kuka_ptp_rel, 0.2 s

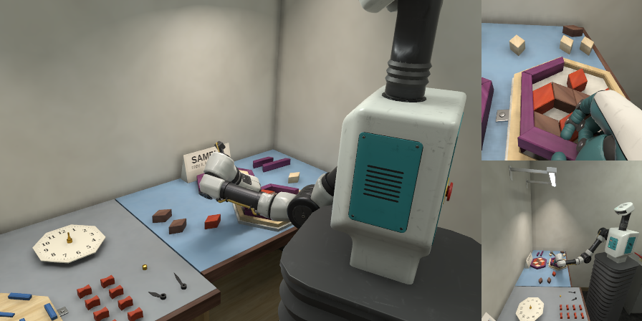R joints 28 2 65 -42 -102 141, 486 -391 58, 32 -35 -88, -75 -66 -1, 7, tips 18 31 107, 18 61 108, 6 45 63, -10 42 56, -22 41 51. Torso joints 446. Base. Camera -102 721 730, 44 -81 -39, -87 -49 2

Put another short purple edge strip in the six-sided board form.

PTP_REL {A1 -0.27, A2 -0.01, A3 -0.35, A4 0.09, A5 0.46, A6 0.45}
GRIP(0.0)
